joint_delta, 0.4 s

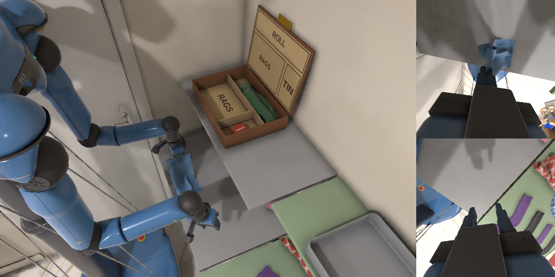R joints 4 -11 111 1 -85 -59, 423 -233 184, 26 1 -97, 79 -58 21, 45. L joints -15 -3 101 0 -98 19, 402 126 163, 0 0 -100, 6 -100 0, 3. Torso joints 840. Base. Camera 303 -669 1196, 20 63 -75, 93 -36 -5

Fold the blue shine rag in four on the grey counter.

L543462617500423438497 B500500500
